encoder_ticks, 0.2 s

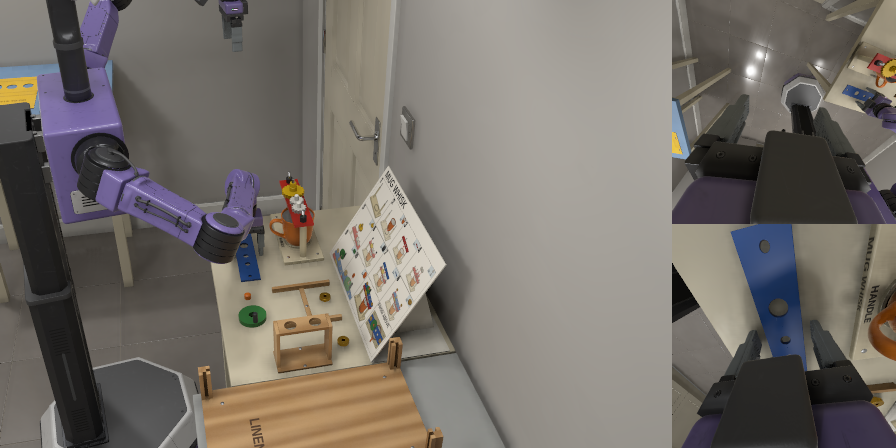R joints 68 47 86 116 -84 -95 18, 400 -136 14, 0 0 -100, 99 -14 0, 72. L joints 151 44 45 84 -8 -124 69, 499 309 433, 0 0 -100, 0 -100 0, 94. Torso joints 826. Base. Camera 35 -1701 1227, 30 76 -57, 93 -35 3
2821,2583,3027,3369,1092,972,2257,72,3769,2548,2565,3000,1955,640,2835,94,826,0,0,2048

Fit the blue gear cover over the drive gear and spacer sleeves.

2821,2582,3026,3367,1090,974,2255,37,3769,2548,2565,3000,1955,640,2835,94,826,0,0,2048
